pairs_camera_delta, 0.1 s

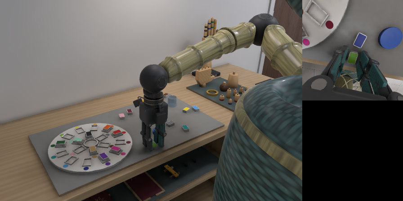R 7 140 947, 0 90 44, 86 -22 46, 32. Camera 578, 0 -90 -44

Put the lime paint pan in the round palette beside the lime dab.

position x=+0 y=+0 z=-1 rotation rx=+0.0 ry=-0.5 rz=-0.2 grip=-16
